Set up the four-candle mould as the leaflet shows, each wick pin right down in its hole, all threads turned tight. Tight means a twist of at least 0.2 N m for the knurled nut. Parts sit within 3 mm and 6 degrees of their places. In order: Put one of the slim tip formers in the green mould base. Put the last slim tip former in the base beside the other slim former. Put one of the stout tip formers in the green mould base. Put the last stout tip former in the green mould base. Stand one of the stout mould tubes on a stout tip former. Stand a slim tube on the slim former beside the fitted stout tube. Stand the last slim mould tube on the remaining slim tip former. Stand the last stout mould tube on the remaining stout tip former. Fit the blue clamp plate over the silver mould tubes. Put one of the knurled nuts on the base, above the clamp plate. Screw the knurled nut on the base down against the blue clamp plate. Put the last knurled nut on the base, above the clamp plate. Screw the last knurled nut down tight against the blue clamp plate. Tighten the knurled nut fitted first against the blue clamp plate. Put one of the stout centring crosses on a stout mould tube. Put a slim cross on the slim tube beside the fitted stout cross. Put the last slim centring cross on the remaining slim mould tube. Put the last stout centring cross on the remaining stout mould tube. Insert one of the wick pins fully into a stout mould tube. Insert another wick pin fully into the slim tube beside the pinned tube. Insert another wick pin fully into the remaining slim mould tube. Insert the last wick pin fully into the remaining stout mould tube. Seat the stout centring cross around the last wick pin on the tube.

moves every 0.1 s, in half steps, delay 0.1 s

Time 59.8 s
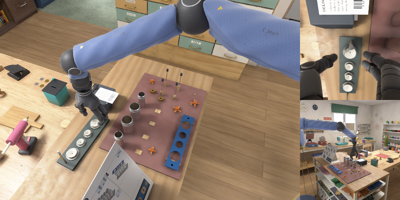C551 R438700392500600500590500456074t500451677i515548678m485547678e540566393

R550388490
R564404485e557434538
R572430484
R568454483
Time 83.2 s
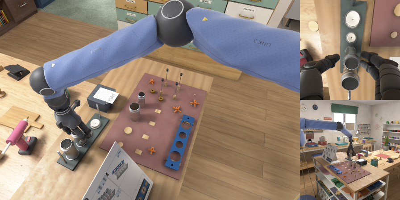C551 R424704366502600498590498456059t500459677i515540678m485540678e522572374

R504456498e497474500
R511430506m500501500e509454512
R522416514
R544414531
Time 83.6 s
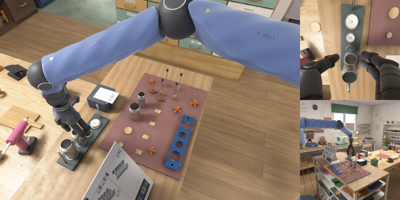C551 R425693367502600499590498457062t500457677i515542678m485541678e526562379

R563420550
R582440567
R596456575
R603468580500500500500
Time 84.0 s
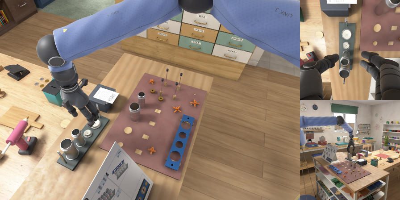C551 R440679379501600499590499456062t500457677i515542678m485541678e542552394

R604476581e596474565
R603482580
R603484580
R604482581500500500500
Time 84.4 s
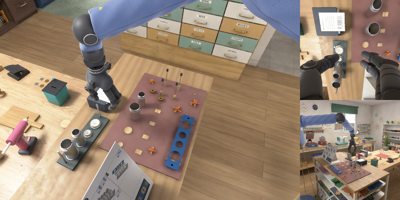C551 R461675397501600499590499457062t500457677i515542678m485541678e564546408

R604484581
R603492580e594492538
R597500578501500498500e583494530
R577518561e563510523
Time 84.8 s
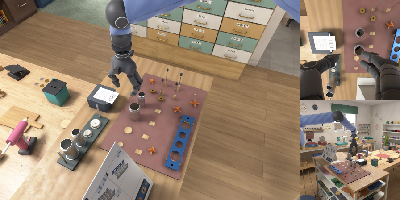C551 R483673415500600499590500457062t500457677i515542678m485541678e586544417

R559536545e541524516
R536554525
R518562513
R506550502
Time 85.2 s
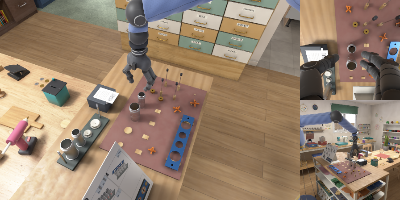C551 R494684424501600499590499457062t500457677i515542678m485541678e592550420

R502532497502500501500
R501512496
R502504497
R501498496
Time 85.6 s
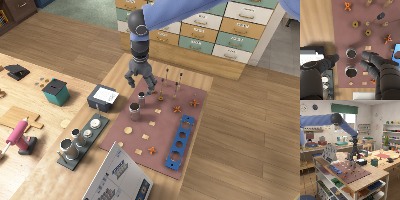C551 R494689424500600500590500457062t500457677i515542678m485541678e592552420

hold
hold
hold
hold
R501512496
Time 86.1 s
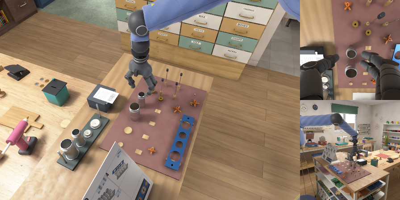C551 R494689424500600500590500457062t500457677i515542678m485541678e591553420

R502528494
R502542494
R501546496
R502548497e485532496
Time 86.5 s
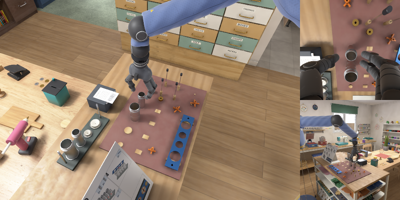C551 R495697424500600500590500457062t500457677i515542678m485541678e590558420

R501542498e485526496
R501530496
R501518496
R500506497
